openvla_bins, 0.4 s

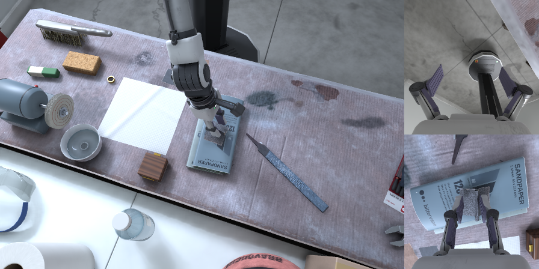R 46 -23 768, 32 50 81, -44 83 -34, 30. L 612 -388 680, 1 38 93, -89 42 -16, 96. Camera 1664, -1 -38 -92

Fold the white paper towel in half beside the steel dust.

70 128 111 134 107 128 79 128 128 128 128 128 128 255
